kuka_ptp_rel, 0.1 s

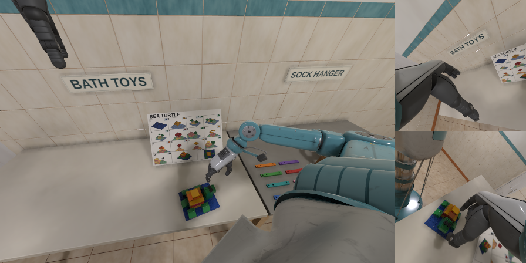R joints -32 73 22 128 97 -60 -50, 293 -313 166, 0 0 -100, 32 95 0, 45, tips 15 6 122, 15 89 124, 6 43 74. L joints 122 -5 -57 62 64 -114 59, 472 -32 598, 0 0 -100, -100 0 0, 96, tips 15 12 123, 21 -106 124, 4 -106 125. Torso joints 386. Base. Camera 111 -54 635, 61 -50 -62, -63 -77 0

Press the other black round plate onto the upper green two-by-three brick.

R: PTP_REL {A1 -0.97, A2 -1.76, A3 3.03, A4 0.72, A5 0.43, A6 -2.54, A7 -0.17}
R: GRIP(46.6)
L: PTP_REL {A1 -0.02, A2 0.01, A3 -0.02, A4 -0.06, A5 -0.01, A6 0.05, A7 -0.06}
